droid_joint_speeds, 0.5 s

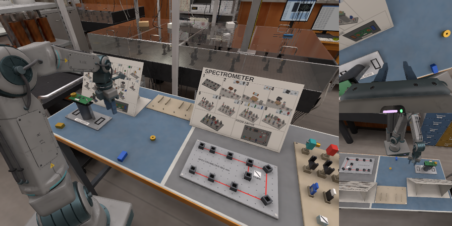R joints -46 13 -43 106 10 65 31, 486 70 121, -1 1 -100, -52 -86 -1, 43. Torso joints 424. Base. Camera -78 -333 595, 77 16 -62, 19 -98 -1

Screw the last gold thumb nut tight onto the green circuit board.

[0.48, -0.08, 0.05, 0.27, -0.05, -0.22, -1.62, 0.61, 0.000, 0.000, 0.000, 0.000]
